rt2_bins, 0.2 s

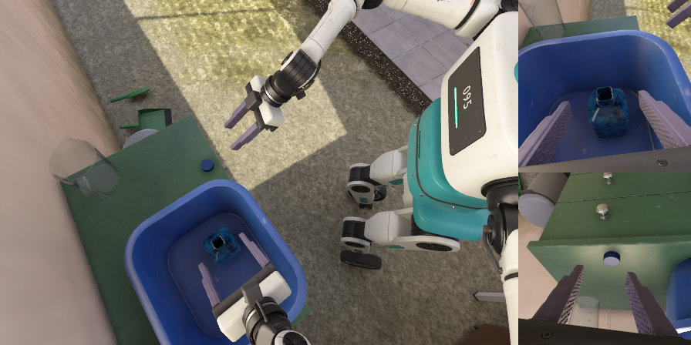R 623 69 114, 55 32 -77, -50 87 0, 60. L 551 380 154, 59 -49 -64, -64 -77 0, 96. Camera 458 409 767, 10 -35 -93, -97 -23 -1

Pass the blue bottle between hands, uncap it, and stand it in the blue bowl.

0 128 128 128 128 128 128 135 109 145 156 128 128 128 65
